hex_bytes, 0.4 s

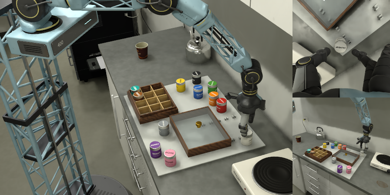R 333 1095 1301, 1 100 4, 49 -4 87, 67, tips 0 -46 176, 30 125 157, 0 44 178, -30 125 157. Base. Camera 1204, -6 57 82, 100 10 0

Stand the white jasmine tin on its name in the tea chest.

8068018D080080181D9E380084E8008008008008007B9801800800800800800800
